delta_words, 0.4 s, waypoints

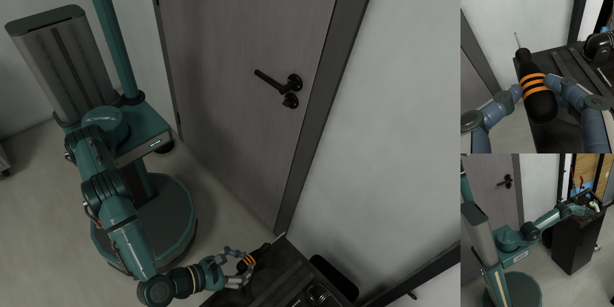R 40 730 254, 85 38 38, 41 1 -91, 23, tips 0 -21 122, 10 12 122, -10 21 122. Camera 1594, 0 77 64, 100 0 0

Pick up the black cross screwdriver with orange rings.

R right 9 up 61 away 77 tipnear 3 ccw 1 tipleft 9 close 16t500524490i500483492m500482494
